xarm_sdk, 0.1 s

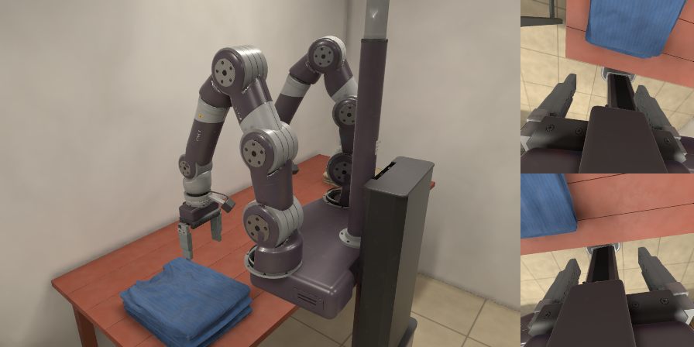R 276 -127 1131, -1 0 -100, -4 -100 0, 94. L 285 186 1131, -1 0 -100, -3 -100 0, 94. Base. Camera -370 817 1690, 55 -75 -38, -81 -59 -2
right.set_servo_cartesian([276.2, -127.4, 1131.4, -180.0, 0.3, -2.1])
right.set_gripper_position(850)
left.set_servo_cartesian([284.9, 185.8, 1130.6, 180.0, 0.3, -1.5])
left.set_gripper_position(849)
base.move(0.0, 0.0, 0.0)

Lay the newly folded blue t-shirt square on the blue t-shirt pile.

finish()
